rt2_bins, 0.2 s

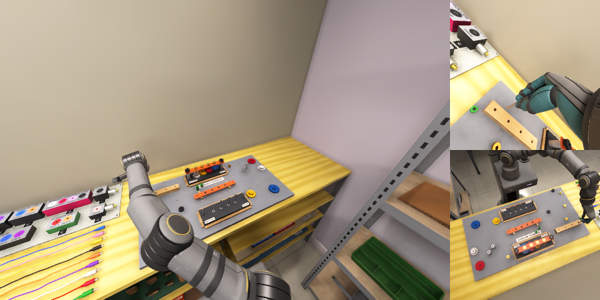R 634 249 115, 0 0 -100, 100 2 0, 0, tips 13 34 104, 20 44 106, 5 44 105. Base. Camera 21 122 625, 76 -35 -55, -42 -91 0

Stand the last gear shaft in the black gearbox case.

0 108 106 128 128 128 128 255 128 128 128 128 128 128 128 128 128 128 128 128
